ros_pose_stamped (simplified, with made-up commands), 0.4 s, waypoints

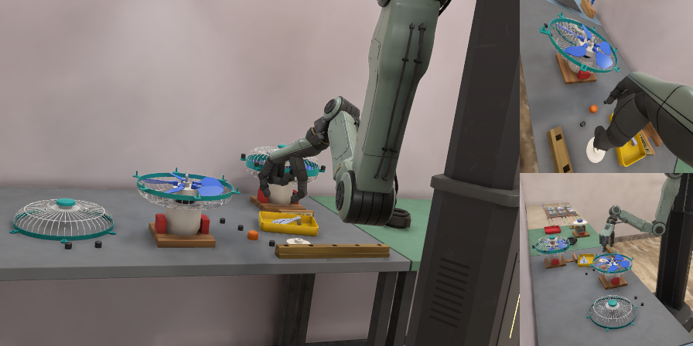R 468 -236 135, 0 1 -100, 98 17 0, 38, tips 20 17 141, 20 97 145, 7 52 89, -14 48 80. Base. Camera -369 885 466, 62 -76 -20, -75 -65 12
pose: {position: {x: 0.4679, y: -0.2361, z: 0.1351}, orientation: {x: -0.643, y: -0.766, z: -0.003, w: 0.002}}
gripper: {position: 0.0383}
thumb: {thumb_x: 0.0204, thumb_y: 0.0172, thumb_z: 0.1407}
index: {index_x: 0.0199, index_y: 0.0971, index_z: 0.1451}
middle: {middle_x: 0.0074, middle_y: 0.0520, middle_z: 0.0890}
ring: {ring_x: -0.0136, ring_y: 0.0484, ring_z: 0.0798}
base: {forward: 0.0000, left: 0.0000, turn_left: 0.000}

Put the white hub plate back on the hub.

pose: {position: {x: 0.4548, y: -0.2827, z: 0.0846}, orientation: {x: -0.643, y: -0.766, z: -0.002, w: 0.001}}
gripper: {position: 0.0232}
thumb: {thumb_x: 0.0222, thumb_y: 0.0267, thumb_z: 0.1290}
index: {index_x: 0.0220, index_y: 0.0851, index_z: 0.1311}
middle: {middle_x: 0.0079, middle_y: 0.0522, middle_z: 0.0889}
ring: {ring_x: -0.0136, ring_y: 0.0484, ring_z: 0.0799}
base: {forward: 0.0001, left: 0.0000, turn_left: 0.000}
